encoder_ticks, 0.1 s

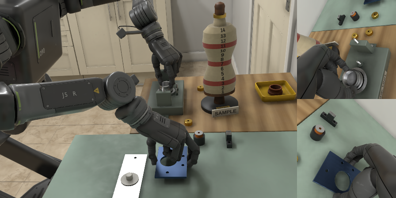R joints 106 73 -113 117 51 -51 61, 499 -330 26, 1 0 -100, 100 -2 1, 65, tips 15 5 124, 24 86 125, 6 86 125, -10 43 56, -22 42 51. L joints 102 31 -99 114 62 -54 47, 467 -5 67, 0 0 -100, -70 72 1, 20, tips 15 -22 124, 15 -69 125, 7 -45 63, -10 -42 56, -22 -42 51. Torso joints 184. Base. Camera 559 -919 518, -15 86 -48, 99 11 -10
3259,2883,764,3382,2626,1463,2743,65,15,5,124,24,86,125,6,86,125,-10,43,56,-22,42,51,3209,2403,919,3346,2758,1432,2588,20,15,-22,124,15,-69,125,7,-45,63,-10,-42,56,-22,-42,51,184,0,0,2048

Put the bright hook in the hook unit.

3259,2883,765,3383,2627,1463,2742,50,17,31,122,23,74,124,6,74,123,-10,43,56,-21,41,51,3198,2402,914,3346,2743,1436,2592,5,17,-36,121,17,-55,122,7,-45,63,-11,-42,57,-21,-41,51,184,0,0,2048
